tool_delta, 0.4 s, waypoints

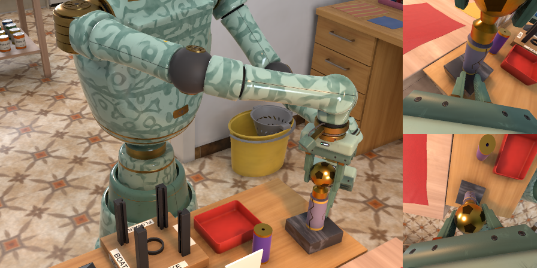R 271 652 883, 0 100 -1, -85 0 52, 54. L 287 766 917, -37 59 -72, -89 0 45, 20. Base. Camera 816, 1 52 85, 100 -1 0

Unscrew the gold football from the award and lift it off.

R500499499500500394490 L491501505499497500500 B500500500
